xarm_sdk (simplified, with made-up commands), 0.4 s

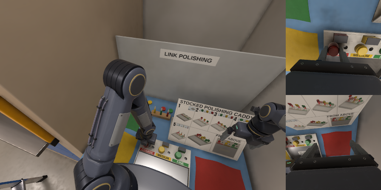R 384 -316 253, 1 0 -100, 0 -100 0, 110. L 315 96 60, 0 0 -100, -1 -100 0, 37. Base. Camera 48 25 787, 65 22 -73, 32 -95 0
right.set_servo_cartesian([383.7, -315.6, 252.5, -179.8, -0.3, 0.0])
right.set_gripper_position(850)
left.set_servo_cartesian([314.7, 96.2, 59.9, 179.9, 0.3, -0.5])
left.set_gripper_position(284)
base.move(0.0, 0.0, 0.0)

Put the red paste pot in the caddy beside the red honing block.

left.set_servo_cartesian([315.0, 95.8, 50.0, 179.9, 0.2, -0.5])
left.set_gripper_position(210)
